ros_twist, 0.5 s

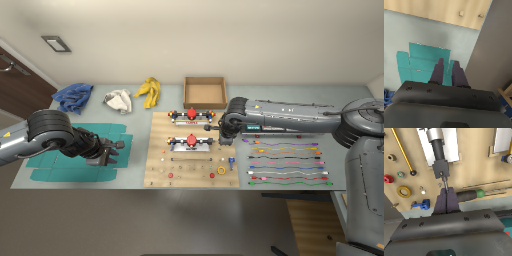R 455 -153 75, 0 0 -100, 100 -1 0, 6. L 348 331 172, 0 0 -100, -100 1 0, 23. Base. Head 0 66. Camera 219 0 769, 41 0 -91, 0 -100 0

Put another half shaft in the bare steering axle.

right_twist: {linear: {x: 0.000, y: 0.039, z: -0.001}, angular: {x: 0.00, y: 0.00, z: 0.00}}
right_gripper: {position: 0.000}
left_twist: {linear: {x: 0.000, y: 0.000, z: 0.000}, angular: {x: 0.00, y: 0.00, z: 0.00}}
left_gripper: {position: 0.023}
cmd_vel: {linear: {x: 0.000, y: 0.000}, angular: {z: 0.000}}
head: {pan: 0.00, tilt: 0.00}
